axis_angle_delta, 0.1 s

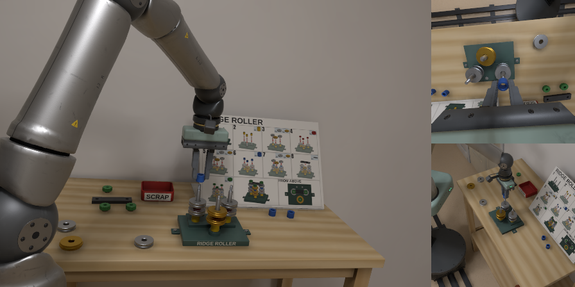R 533 31 999, 0 0 -100, -72 69 0, 21. Base. Camera -213 -494 1319, 81 53 -25, 57 -81 12

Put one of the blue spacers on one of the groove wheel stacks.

position: 0.0 0.0 -0.9; gripper: 1.0
base: 0.0 0.0 0.0
